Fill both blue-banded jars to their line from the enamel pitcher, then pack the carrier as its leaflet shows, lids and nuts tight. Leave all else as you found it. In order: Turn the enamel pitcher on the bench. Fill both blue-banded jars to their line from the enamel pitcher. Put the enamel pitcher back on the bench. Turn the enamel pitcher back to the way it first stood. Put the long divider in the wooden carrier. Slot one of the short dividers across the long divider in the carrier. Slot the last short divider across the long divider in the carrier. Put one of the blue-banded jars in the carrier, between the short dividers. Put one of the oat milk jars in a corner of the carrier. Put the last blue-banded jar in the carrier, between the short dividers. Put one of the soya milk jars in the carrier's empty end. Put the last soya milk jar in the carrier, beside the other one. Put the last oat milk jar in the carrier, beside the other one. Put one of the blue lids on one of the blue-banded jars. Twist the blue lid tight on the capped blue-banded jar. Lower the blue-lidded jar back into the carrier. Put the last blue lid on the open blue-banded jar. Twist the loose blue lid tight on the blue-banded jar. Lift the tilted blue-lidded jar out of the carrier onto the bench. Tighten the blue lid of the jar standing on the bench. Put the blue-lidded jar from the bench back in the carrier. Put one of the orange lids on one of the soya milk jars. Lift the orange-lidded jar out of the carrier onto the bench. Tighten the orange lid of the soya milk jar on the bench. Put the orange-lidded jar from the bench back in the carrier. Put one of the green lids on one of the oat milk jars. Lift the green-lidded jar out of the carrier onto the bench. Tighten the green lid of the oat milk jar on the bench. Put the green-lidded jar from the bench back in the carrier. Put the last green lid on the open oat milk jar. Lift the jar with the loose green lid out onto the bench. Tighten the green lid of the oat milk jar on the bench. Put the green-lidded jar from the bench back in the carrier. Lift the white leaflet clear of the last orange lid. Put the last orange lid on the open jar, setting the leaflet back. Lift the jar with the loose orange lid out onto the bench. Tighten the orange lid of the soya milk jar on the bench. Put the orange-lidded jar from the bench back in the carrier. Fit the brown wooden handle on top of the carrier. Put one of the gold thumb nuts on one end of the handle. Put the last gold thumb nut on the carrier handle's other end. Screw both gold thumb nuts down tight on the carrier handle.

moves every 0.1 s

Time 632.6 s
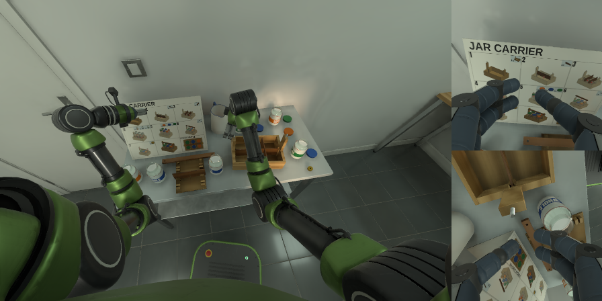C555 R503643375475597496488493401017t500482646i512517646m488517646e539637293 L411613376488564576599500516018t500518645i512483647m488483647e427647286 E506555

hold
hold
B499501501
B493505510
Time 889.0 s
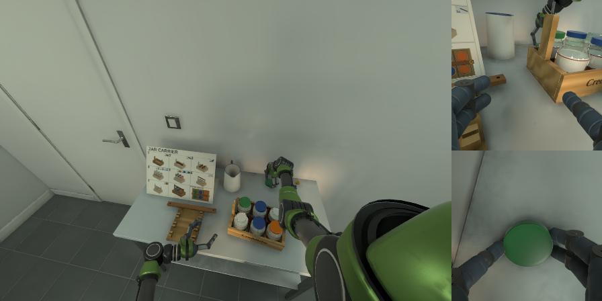C541 R572712421500600500534500406051t500466645i512534646m488534646e561636322 L478697338563521575576500436085t500552645i512449647m488450646e444661226 E480541

R491469486500492500500
R482465474500484499500
R473461461501477498500
R468458453501471498500
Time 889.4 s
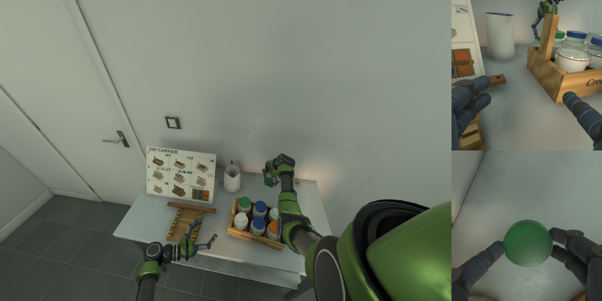C541 R566701413502600501551500414051t500466645i512534647m488534646e559643314 L478697338563521575576500436085t500552645i512449647m488450646e444661226 E480541

R466456448501469498500
R465456447501468498500
R465458445501468499500
R465460444500468499500
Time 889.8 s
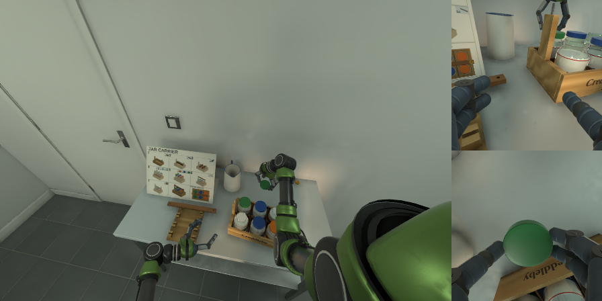C541 R555686395503600505579500439051t500466645i512534647m488534646e555651300 L478697338563521575576500436085t500552645i512449647m488450646e444661226 E480541

R465464442499468499500
R464469440498470499500
R463477437497472500500
R462484436497474500500
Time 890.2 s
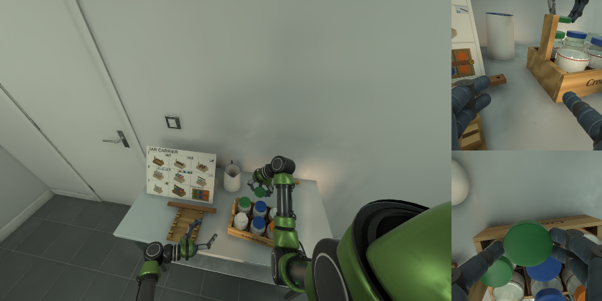C541 R543676375503600505595499469051t500466645i512534647m488534646e552656290 L478697338563521575576500436085t500552645i512449647m488450646e444661226 E480541

R459492437496475501500
R455497439496476501500
R450501446495477502500
R449505454495479502500
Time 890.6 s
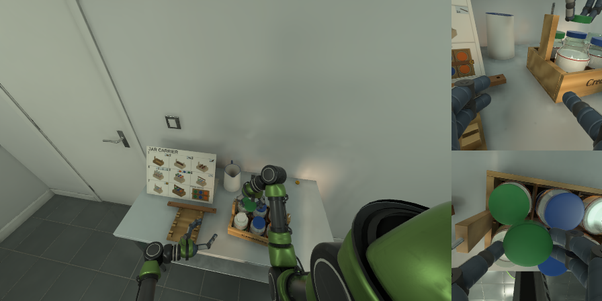C541 R528675355502600502600498497051t500466645i512534647m488534646e548659278 L478697338563521575576500436085t500552645i512449647m488450646e444661226 E480541

R460511468496484502500
R475515481497490501500
R489513492
R496507497
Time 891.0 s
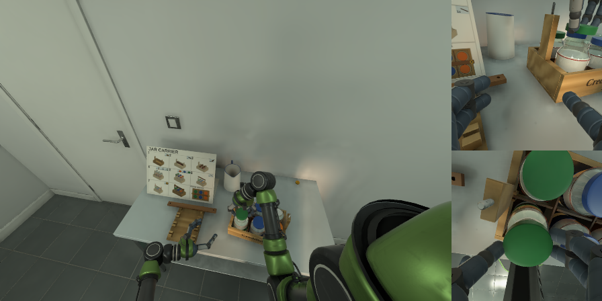C541 R519679349501600499600499508051t500466645i512534647m488534646e547660274 L478697338563521575576500436085t500552645i512449647m488450646e444661226 E480541

hold
hold
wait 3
R501500499
hold
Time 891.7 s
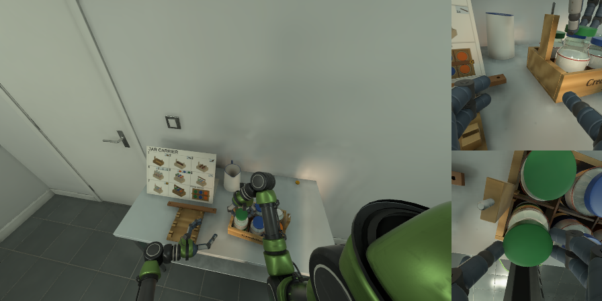C541 R519680349501600499600500508051t500466645i512534647m488534646e547660273 L478697338563521575576500436085t500552645i512449647m488450646e444661226 E480541

hold
hold
R500503498
R501508498
R501510498
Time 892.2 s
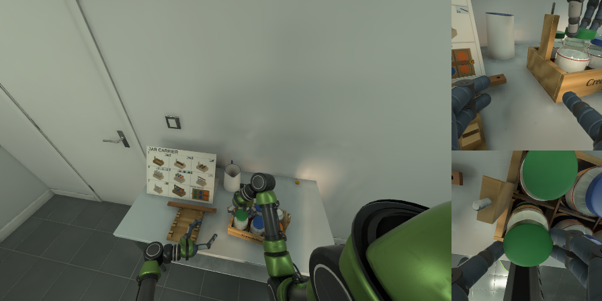C541 R519682349501600499600500508051t500466645i512534647m488534646e547660273 L478697338563521575576500436085t500552645i512449647m488450646e444661226 E480541

R501510499
R500509499
R500509499
hold
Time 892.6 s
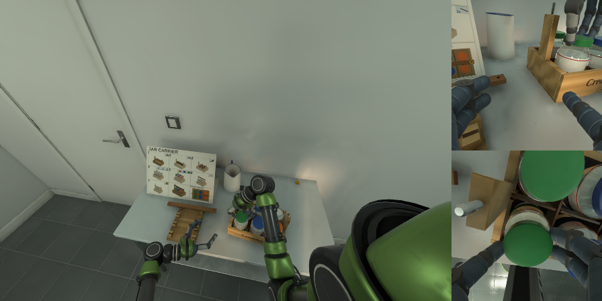C541 R519685349501600498600500508051t500466645i512534647m488534646e547660271 L478697338563521575576500436085t500552645i512449647m488450646e444661226 E480541

hold
hold
Rt500519495i500484496m500484497 L501500500
R500501499500501501500t500531489i500475493m500475493 L501501501
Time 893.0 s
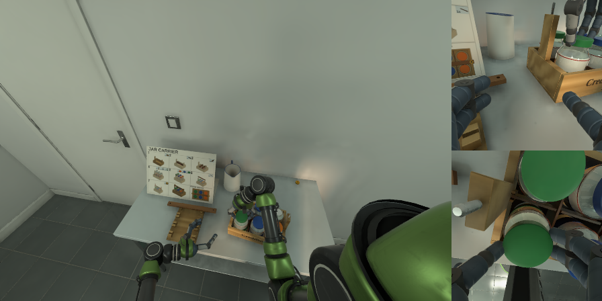C541 R519685349501600499600500508050t500467645i512533646m488534646e547660271 L478697338563521575576500436085t500552645i512449647m488450646e444661227 E480541

R500501499500508501500t500534487i500472492m500472492
R500500499500517500500t500534487i500472492m500471492
R500500499500529500500
R500500499500537500500
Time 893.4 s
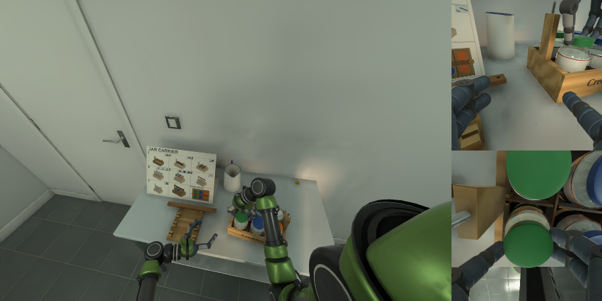C541 R519685349500600498599499486049t500468644i512533646m488534646e548660268 L478698339563521575576500436085t500552645i512449647m488450646e444661227 E480541

R500500499501536501500
R500498499501529501500
R500488499501518501500 L500499499
R500477499
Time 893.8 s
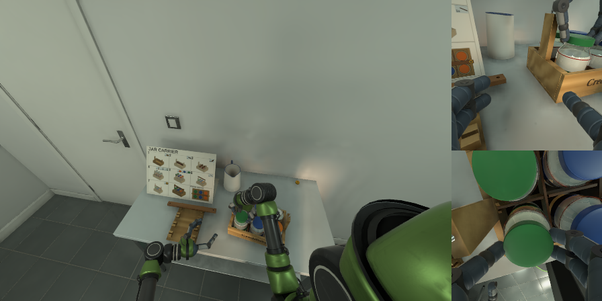C541 R519684349499600498590500456049t500468644i512533646m488534646e548661263 L478698339563521575576500436085t500552645i512449647m488450646e444661227 E480541

R500462500501503500500
R500452499
R500446498
R500444498
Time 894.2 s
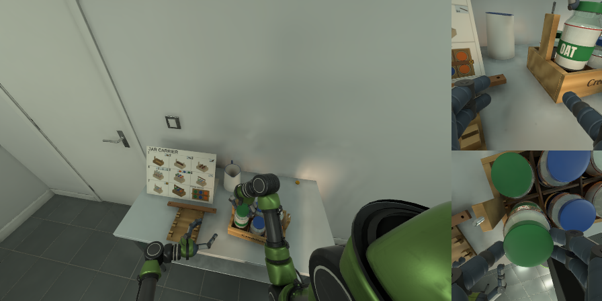C541 R520669349499600499589500455049t500468644i512533646m488534646e547660268 L478698338563521575576500436085t500552645i512449647m488450646e444661227 E480541

R500445499
R498451497499498500500
R492473489499490500500
R482497482499481501500
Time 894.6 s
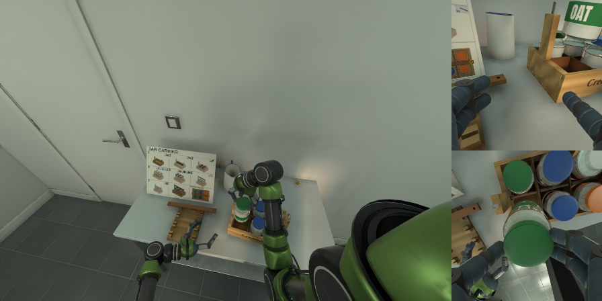C541 R518655347499600499592500460049t500468644i512533646m488534646e546659279 L478698338563521575576500436085t500552645i512449647m488450646e444661226 E480541

R467514484499472502500
R455517494500469503500
R449516508500469504500
R449517518501472504500
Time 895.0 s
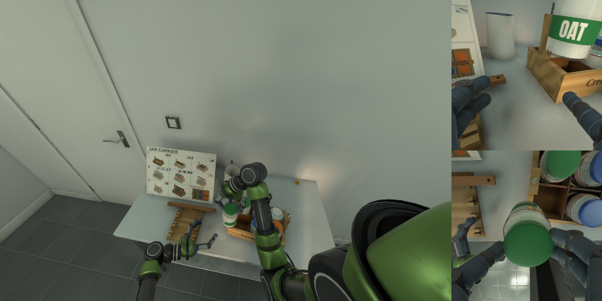C541 R503661346497600498600503494049t500468644i512533646m488534646e543659280 L478698339563521575576500436085t500552645i512449647m488450646e444661227 E480541

R456526521500474502500
R464535519500475500500
R476543513501475498500
R484544507503476497500
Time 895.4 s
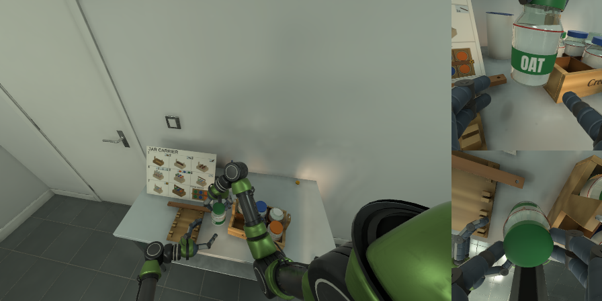C541 R492674352499600497597502524049t500468644i512533646m488534646e539657286 L478698338563521575577500436085t500552645i512449647m488450646e445661226 E480541

R492540503503483498500
R496533500502490499500
R499524500
R500516499
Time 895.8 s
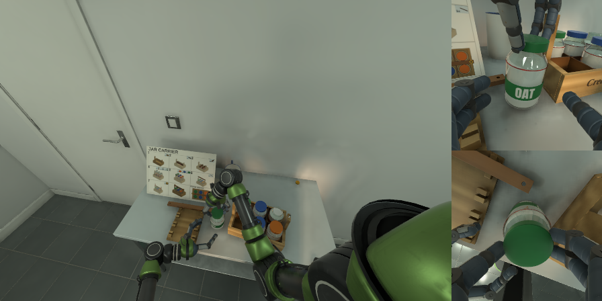C541 R490686353501600499593500536049t500468644i512533646m488534646e538657285 L478698338563521575576500436085t500552645i512449647m488450646e444661226 E480541

R501508499
hold
hold
L505501505
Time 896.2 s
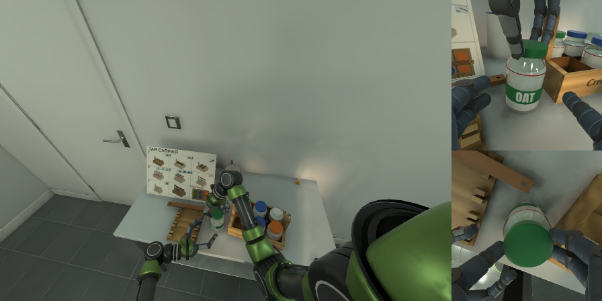C541 R490687353500600499593500536049t500468644i512533646m488534646e539657284 L478698338563521575576500436085t500552645i512449647m488450646e444661227 E480541

L511503512
L517505519
L519505522
L519505521
